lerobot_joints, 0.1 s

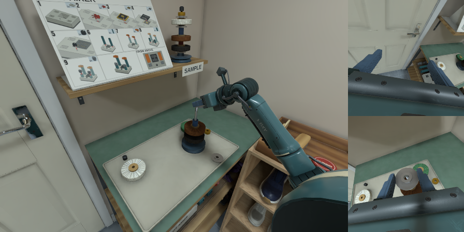R joints 25 47 3 108 -131 73 6, 567 -393 260, 83 10 -55, 12 -99 0, 51. L joints 151 -11 98 128 91 92 -118, 355 430 428, 86 -16 -48, -16 -99 5, 110. Torso joints 403. Base. Head -27 32. Camera 109 -40 552, 76 -38 -53, -45 -89 0
{"right_j1.pos": 25.1, "right_j2.pos": 47.2, "right_j3.pos": 3.1, "right_j4.pos": 108.0, "right_j5.pos": -131.3, "right_j6.pos": 72.7, "right_j7.pos": 6.3, "right_grip.pos": 46, "left_j1.pos": 150.9, "left_j2.pos": -11.1, "left_j3.pos": 97.7, "left_j4.pos": 127.8, "left_j5.pos": 90.8, "left_j6.pos": 92.4, "left_j7.pos": -118.4, "left_grip.pos": 100, "t1.pos": 402.7, "forward.pos": 0.0, "left.pos": 0.0, "turn_left.pos": 0.0, "pan.pos": -26.6, "tilt.pos": 32.3}

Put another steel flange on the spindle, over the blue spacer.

{"right_j1.pos": 28.3, "right_j2.pos": 46.2, "right_j3.pos": 0.4, "right_j4.pos": 105.0, "right_j5.pos": -132.3, "right_j6.pos": 71.9, "right_j7.pos": 5.6, "right_grip.pos": 37, "left_j1.pos": 150.9, "left_j2.pos": -11.1, "left_j3.pos": 97.7, "left_j4.pos": 127.8, "left_j5.pos": 90.8, "left_j6.pos": 92.4, "left_j7.pos": -118.4, "left_grip.pos": 100, "t1.pos": 402.7, "forward.pos": 0.1, "left.pos": 0.0, "turn_left.pos": 0.0, "pan.pos": -26.6, "tilt.pos": 32.3}
